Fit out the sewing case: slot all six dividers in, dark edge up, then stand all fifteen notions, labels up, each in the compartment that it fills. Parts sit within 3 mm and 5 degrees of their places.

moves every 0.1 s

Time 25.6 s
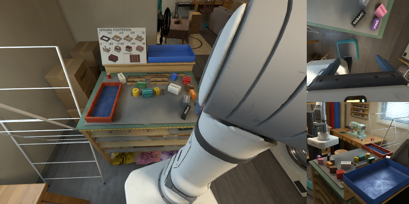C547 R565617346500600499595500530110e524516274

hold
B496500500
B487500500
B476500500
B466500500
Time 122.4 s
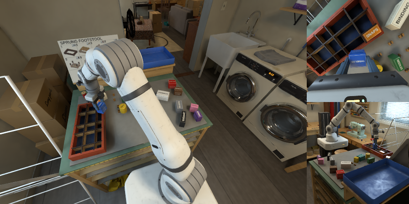C547 R415645375494600501521500598050e478540320

R464500464500481501500
R465500465499482501500
R466502466499483500500
R467503467500483500500
R469504469500484500500
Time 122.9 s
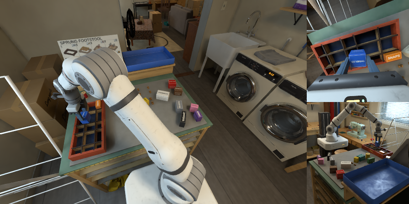C547 R396646357494600499488501599050e469543313

R473505472500486501500
R481507481500490501500
R490507490500494500500
R496505496
hold
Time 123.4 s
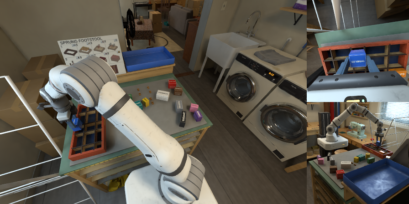C547 R387650348494600498472500596050e463546311

hold
hold
R500500500
R500501500
R500508500
R500517501
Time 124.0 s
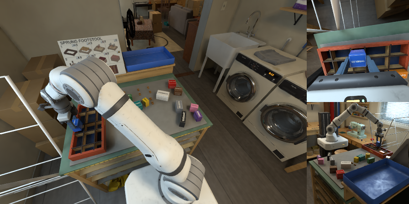C547 R387652348494600498472500596050e462546311

R499525501
R499527500
R500522500
R501514500
R501507500
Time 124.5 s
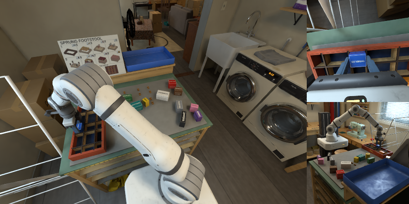C547 R387663348494600498472501596050e458551313

R500503500500500501510
R500501500500500500509
hold
hold
hold
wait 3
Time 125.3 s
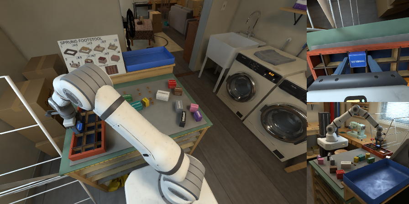C547 R387663348494600498472500596059e458552313

R500489500
R502478501
R511473506
R523476512500501500497
R535484520500503500500
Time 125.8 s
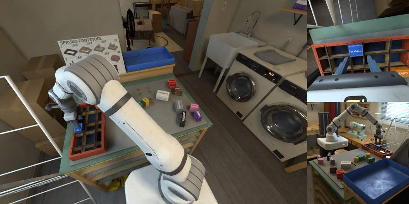C547 R394653352493600498473500596056e464546313

R544492524500504499500
R549498527500504499500
R550499528500504499500
R550500528500504499500
R551500528500504499500
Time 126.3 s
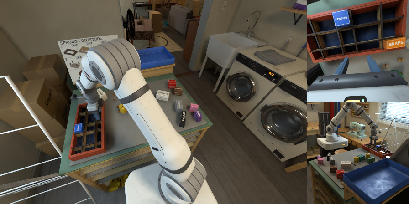C547 R417652365494600498480501598056e478538317

R551500528501503499500
R551500528501503499500
R550500528500504499500
R550500528500504499500
R550499529500504499500
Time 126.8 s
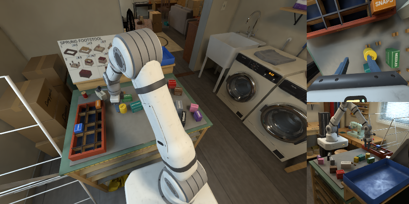C547 R446652381495600499487501599056e491535323

R551499528501504498500
R551500528501504498500
R550500528500504499500
R550500528500504499500
R550500528500504499500
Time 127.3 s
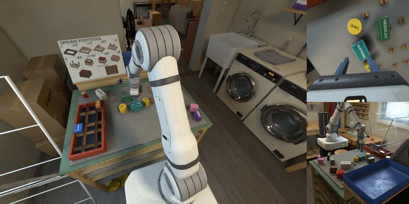C547 R473652396496600499495501600056e502534329

R551500527500504499500
R551500528501504499500
R551500529501504499500
R550500528500504499500
R550500528500504499500
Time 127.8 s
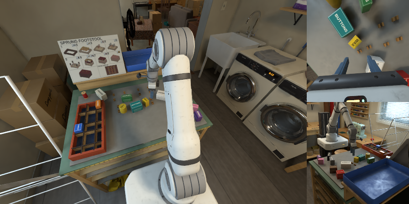C547 R500652411497600499502501600056e514537337

R550499528500503498500
R551500527500503498500
R550500528501504499500
R550500528501504499500
R550499528500504499500
